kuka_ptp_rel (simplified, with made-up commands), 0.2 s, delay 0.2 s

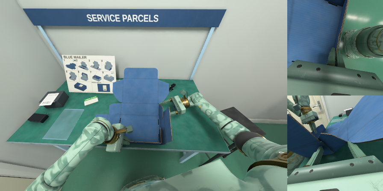R joints 20 41 -18 79 148 -92 114, 447 -230 94, 9 96 -25, 100 -10 0, 80. L joints 27 20 -51 121 81 -116 -6, 324 14 64, 1 -39 -92, -94 31 -14, 3. Torso joints 349. Base. Head -15 46. Camera 139 -21 586, 67 -18 -72, -26 -96 0

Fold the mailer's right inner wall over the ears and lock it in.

R: PTP_REL {A1 -4.64, A2 0.06, A3 2.16, A4 4.33, A5 0.25, A6 2.92, A7 -1.22}
R: GRIP(60.6)
L: PTP_REL {A1 0.68, A2 -0.10, A3 -0.26, A4 -0.47, A5 1.04, A6 -0.61, A7 1.06}
L: GRIP(0.0)
